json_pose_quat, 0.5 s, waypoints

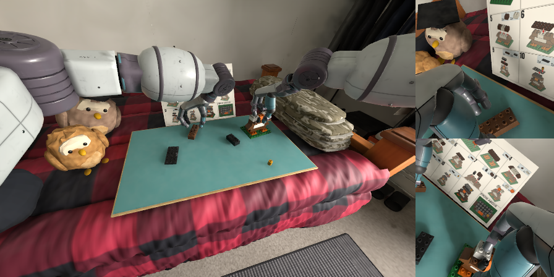R 740 -323 140, 2 0 -100, 97 26 1, 23, tips 21 27 153, 22 88 154, 9 54 92. L 803 -33 84, 1 0 -100, -36 -93 0, 45, tips 21 -25 153, 34 -90 155, 9 -91 154. Camera 261 -13 480, 73 -12 -67, -16 -99 0
{"right": {"position": [0.740, -0.323, 0.140], "rotation": [0.007, 0.609, 0.793, 0.004], "gripper": 0.023, "thumb": [0.021, 0.027, 0.153], "index": [0.022, 0.088, 0.154], "middle": [0.009, 0.054, 0.092]}, "left": {"position": [0.803, -0.033, 0.084], "rotation": [0.001, -0.984, 0.181, -0.005], "gripper": 0.045, "thumb": [0.021, -0.025, 0.153], "index": [0.034, -0.090, 0.155], "middle": [0.009, -0.091, 0.154]}}

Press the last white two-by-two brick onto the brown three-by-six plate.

{"right": {"position": [0.740, -0.324, 0.126], "rotation": [0.003, 0.610, 0.793, -0.002], "gripper": 0.024, "index": [0.022, 0.089, 0.155]}, "left": {"position": [0.804, -0.034, 0.083], "rotation": [0.001, -0.983, 0.181, -0.004], "thumb": [0.022, -0.026, 0.153], "middle": [0.010, -0.091, 0.154]}}
